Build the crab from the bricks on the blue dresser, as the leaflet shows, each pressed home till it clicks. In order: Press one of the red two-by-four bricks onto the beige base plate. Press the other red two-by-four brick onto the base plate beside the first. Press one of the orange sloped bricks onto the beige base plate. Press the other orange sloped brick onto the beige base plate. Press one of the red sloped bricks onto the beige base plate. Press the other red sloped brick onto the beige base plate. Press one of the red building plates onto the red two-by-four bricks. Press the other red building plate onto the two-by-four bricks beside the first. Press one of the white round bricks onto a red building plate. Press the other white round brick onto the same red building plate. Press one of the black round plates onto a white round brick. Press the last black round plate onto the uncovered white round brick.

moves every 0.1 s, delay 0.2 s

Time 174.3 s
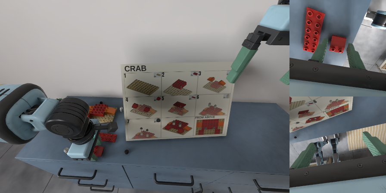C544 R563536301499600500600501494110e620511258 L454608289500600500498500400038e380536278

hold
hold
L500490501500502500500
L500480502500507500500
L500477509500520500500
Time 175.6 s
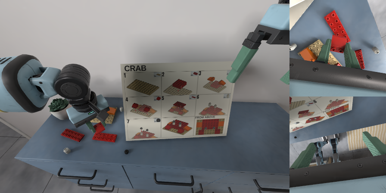C544 R563536300499600500600501494110e620511258 L454595310500600500414500449031e384531280

L500505531500537500500
L500507523501530500500
L500508514501521500500e504502503
L499505506501511500500
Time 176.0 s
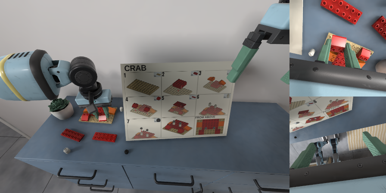C544 R563536300499600500600501494110e620511258 L454597322500600499400500495031e387533283

hold
hold
hold
L500505501
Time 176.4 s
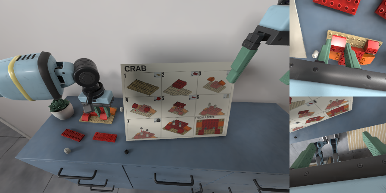C544 R563536301499600500600501494110e620511258 L453599324500600500400500509031e389534284

L500510501
L500511501
L500510501
L499508501
L499506501
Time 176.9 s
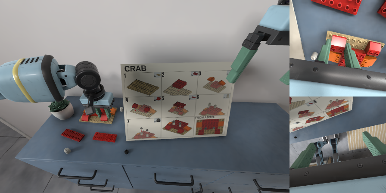C544 R563536301499600500600501494110e620511258 L453602325500600500400500509031e389536285

L499504500
L500503500
L500502500
hold
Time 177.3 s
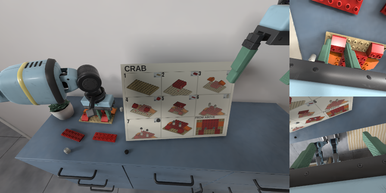C544 R563536301499600500600501494110e620511258 L453605325500600500400500509031e389537285

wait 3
L500500501
L500501501
L500503501
L500505501
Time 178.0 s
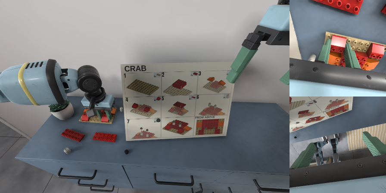C544 R563536301499600500600501494110e620511258 L453606325500600500400500509031e389537285

L500508501
L500509501
L500508500
hold
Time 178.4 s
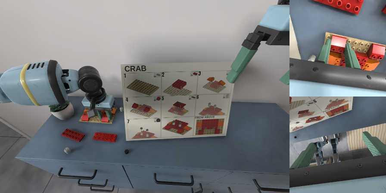C544 R563536301499600500600501494110e620512258 L453606326500600500400500509031e389538285

L500504500
L500501500
L500500500
hold
hold
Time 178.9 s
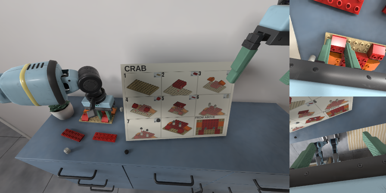C544 R563536301499600500600501494110e620511258 L453606325500600500400500509031e389538285

L500500501500500500510
hold
hold
hold
hold
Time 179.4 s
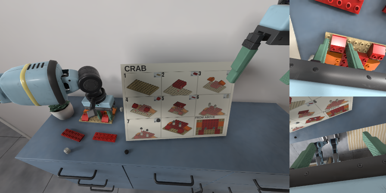C544 R563536301499600500600501494110e620511258 L453606325500600500400500509041e389538285

hold
L500491500
L500481497500500500540
L502473487501501500500e495483495
L505472474503502500540
L508482463504503500540
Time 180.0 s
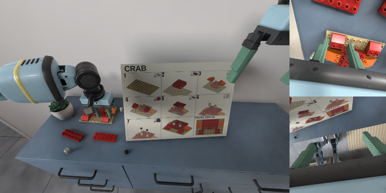C544 R563536300499600500600501494110e620511258 L453601324500600500400500509050e389536285

L509496457503503500538
L506506466502502500500
L504510479501501499500
L502508490
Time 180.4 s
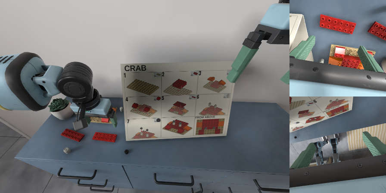C544 R563536300499600500600501494110e620511258 L456595308500600506401500513108e384531281

L501504497500500500500
hold
hold
L499503499498500500500
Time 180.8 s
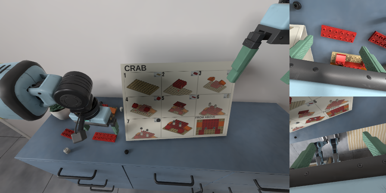C544 R563536300499600500600501494110e620511258 L457597305501600507401500514110e383533280

L499507498495500501500
L500511497495500501500
L500513497496500500500e502503502
L500515499
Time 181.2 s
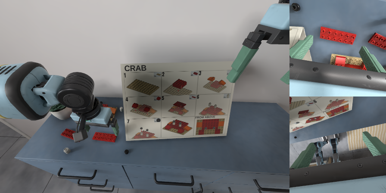C544 R563536300499600500600501494110e620511258 L457599304500600503401500514110e384533281

L500516500
L500515500
L500512500
L500508500
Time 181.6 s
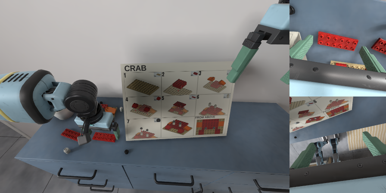C544 R563536300499600500600501494110e620511258 L457606303500600500401500514110e385536282

L500505500
hold
L500501500
L500500500500500501472
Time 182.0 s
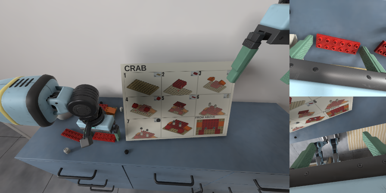C544 R563536300499600500600501494110e620511258 L457609303500600500401500514110e385538282

hold
hold
hold
hold
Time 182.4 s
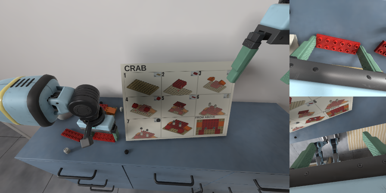C544 R563536300499600500600501494110e620511258 L457609303500600500401500514095e385538282

hold
L500491500
L499481501
L497474507500499500500
L494472516
L489480530e499488498
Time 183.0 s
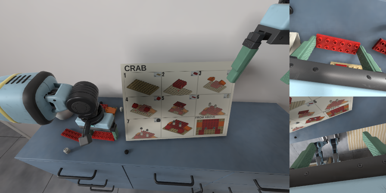C544 R563536300499600500600501494110e620511258 L457605304500600500401499514095e385536282

L485490541500499500500
L483496546500498500500
L482499547500498500500
L482502546501498500500
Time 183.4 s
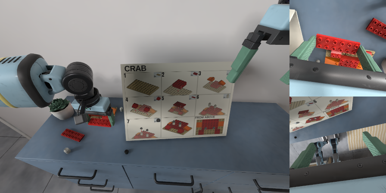C544 R563536301499600500600501494110e620511258 L451597318500600500401500512095e385533282

L482505544e511502508
L487507534501499500500
L492509522
L496507511
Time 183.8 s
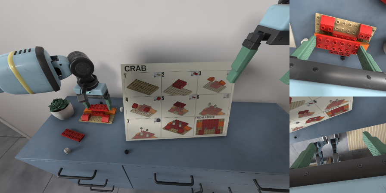C544 R563536300499600500600501494110e620511258 L445598336500600499400500510095e389534284

hold
hold
hold
L500503500
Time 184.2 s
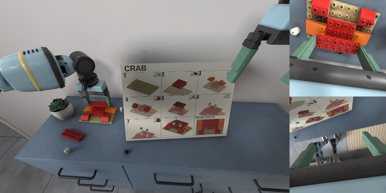C544 R563536300499600500600501494110e620511258 L442600342500600500400500509095e391536286

L501505500
L501506500
L500504500
hold
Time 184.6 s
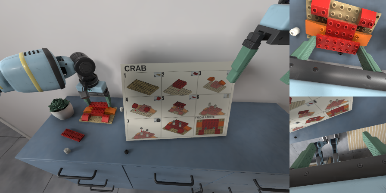C544 R563536300499600500600501494110e620511258 L443601342500600500400500509095e391536286

hold
L500501500
L499502500
hold
L499502500
L499504500
L499506500
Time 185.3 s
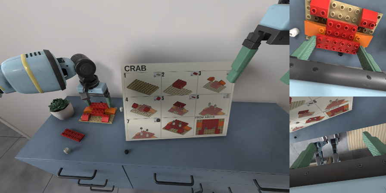C544 R563536300499600500600501494110e620511258 L442602342500600500400500509095e391537286

L499508500
L499510500
L499512500
L499514500
L499516500
L499518500
hold
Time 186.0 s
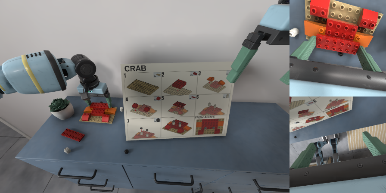C544 R563536301499600500600501494110e620512259 L442603342500600501400500509095e391537287

L499514499
L499508499
L499502499
L499501500
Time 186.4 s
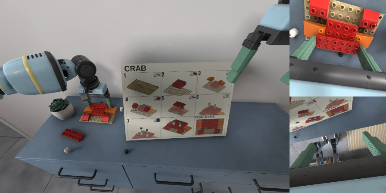C544 R563536301499600500600501494110e620512259 L442603342500600501400500509095e390538286

hold
hold
hold
L500501499499500500510
hold
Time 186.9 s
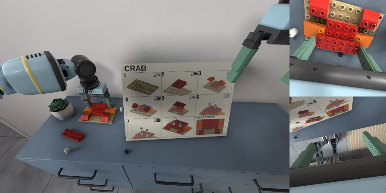C544 R563536300499600500600501494110e620511258 L442603342500600501400500509095e390538286

hold
hold
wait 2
L499490500
L498479498500501500500e497488497
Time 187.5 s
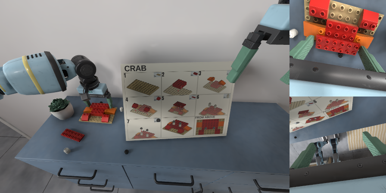C544 R563536300499600500600501494110e620511258 L442604342500600500400500509105e391538286

L493471488501504500500e488482490
L487469476500506500503e478486483
L481476466500506500500e470492476
L477489459499506500505e467497471
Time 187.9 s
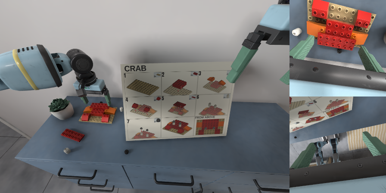C544 R563536301499600500600501494110e620512258 L440594338500600501401500513105e385532282

L476496457499506500500e467499468
L476502456499507500500
L476510457499507500500
L478516461500506500500
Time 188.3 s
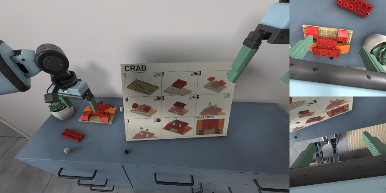C544 R563536301499600500600501494110e620511258 L432589323500600500402500521110e374531272

L486519473500505500500
L493519487499503501500
L497512496
L500504499499501500500
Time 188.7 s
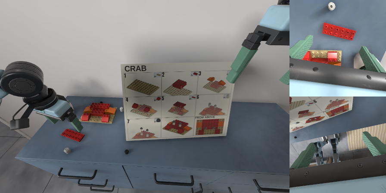C544 R563536301499600500600501494110e620512258 L423595307500600501405500530110e364536259

L500500500
hold
L500502500
L500510500
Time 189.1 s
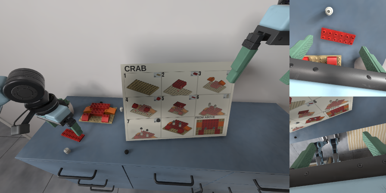C544 R563536301499600500600501494110e620511258 L422598306500600500405500531110e363537258

L500519500500501500500
L500522500e500504501
L500519500e500502501
L500514500
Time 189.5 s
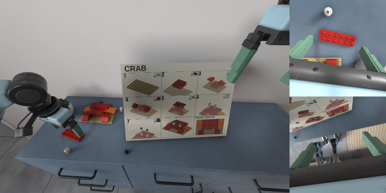C544 R563536301499600500600501494110e620511258 L422602306500600500405500532110e363538258

L500510500
L500506500
L500503500
hold
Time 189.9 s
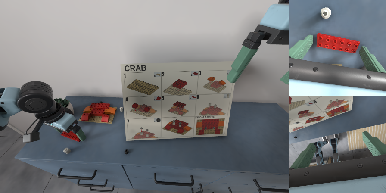C544 R563536300499600500600501494110e620511258 L422608306500600500405500532110e363539259

hold
L500500500500500500472
hold
hold
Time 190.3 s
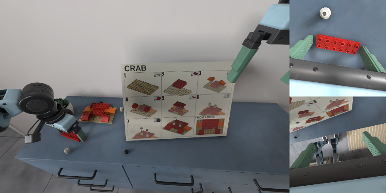C544 R563536300499600500600501494110e620511258 L422609306500600500405500532108e364540259

hold
hold
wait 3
L500490500
L501479501
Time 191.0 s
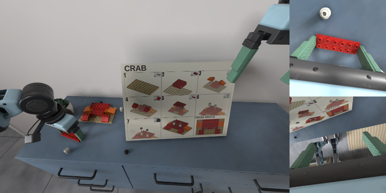C544 R563536300499600500600501494110e620511258 L422609306500600500405500532095e364540259

L506471508500497500500
L513469518500494500500
L521478531500492500500e520487528
L528490540500491500500e530489537
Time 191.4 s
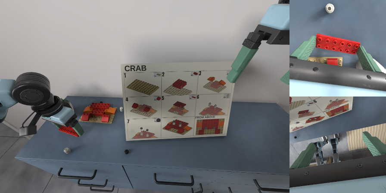C544 R563536300499600500600501494110e620511258 L425598310500600500404500528095e366536262

L531499544500490500500
L530503542501490500500
L523508532501492500500
L514510521501495500500
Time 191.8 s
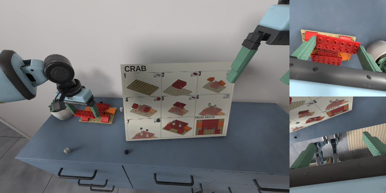C544 R563536301499600500600501494110e620511258 L436596326500600499401500515095e376534274

L506508510
hold
hold
hold
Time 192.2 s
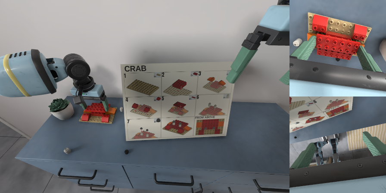C544 R563536301499600500600501494110e620511258 L442599333500600500400500509095e385535282

L500504501
L500507501
L500507501
L500504501
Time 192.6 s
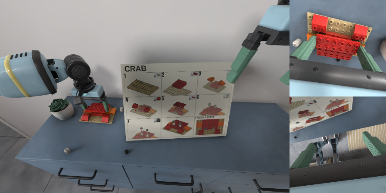C544 R563536301499600500600501494110e620511258 L441601333500600500400500509095e385536282

L500503501
L500503500
L500502500
hold
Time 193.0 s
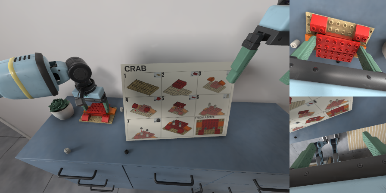C544 R563536301499600500600501494110e620511258 L441602334500600500400500509095e386537283

hold
L500503500
L500505500
L500507500e500499500
L500509500
L500511500
L500513500
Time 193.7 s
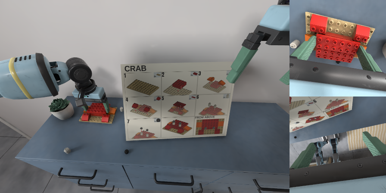C544 R563536301499600500600501494110e620511258 L442602334500600500400500509095e386536283

L500515500
L500516500
L500515500
L500513500
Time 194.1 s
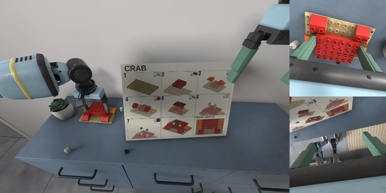C544 R563536301499600500600501494110e620511259 L441603334500600501400500509095e386536283

L500507500
L500501500
L500500500
hold
hold
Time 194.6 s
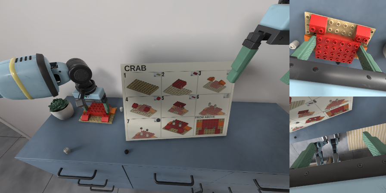C544 R563536300499600500600501494110e620511258 L442603334500600500400500509095e386536283

L500500500500500500510
hold
hold
hold
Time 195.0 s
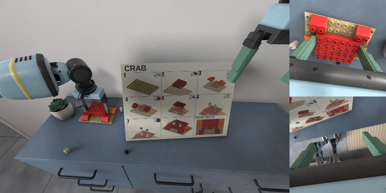C544 R563536300499600500600501494110e620511258 L442603334500600500400500509104e386536283

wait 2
L499488496500497500493
L497477489500492500466
L490478471500482499500e480488482
L483486453500473499460e469491471
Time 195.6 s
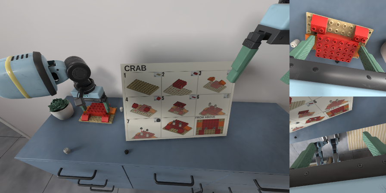C544 R563536300499600500600501494110e620511258 L441598332500600500400500504088e384534281

L479493444500470500469
L478498441499469500474
L479501442499468500500
L480505444499470500500
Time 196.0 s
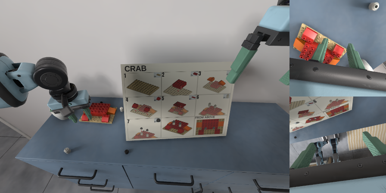C544 R563536301499600500600501494110e620511258 L433594309500600501408500461033e369533266

L485508456499476500500
L490510471499483499500
L495507486499491500500
L499503496
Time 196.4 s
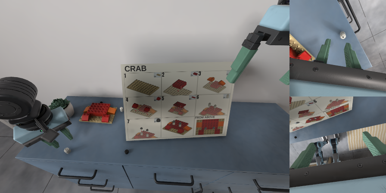C544 R563536301499600500600501494110e620512258 L426597290500600501428501431033e360537252

hold
hold
L500509500e500500501
L500518500e501502502
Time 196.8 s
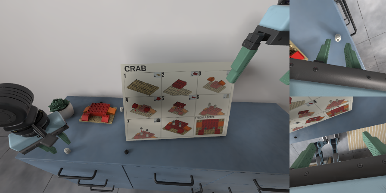C544 R563536301499600500600501494110e620511258 L426598289500600500430500429033e359538251

L500520500e499503501
L500517500
L500512500
L500508500
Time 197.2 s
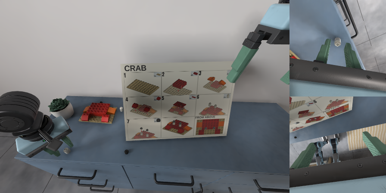C544 R563536300499600500600501494110e620511258 L426604289500600500429500429033e360538252

L500505500
L500503500
hold
hold
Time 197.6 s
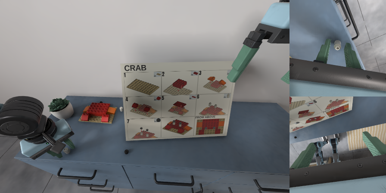C544 R563536300499600500600501494110e620511258 L426607289500600500429500429033e360539252

L500500500500500500467
hold
hold
hold
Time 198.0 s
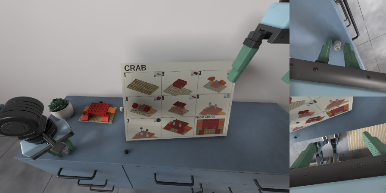C544 R563536300499600500600501494110e620511258 L426607289500600500429500429015e360539252

hold
hold
L501486502500497500500
L502473508500493499500
L505469524500486500500
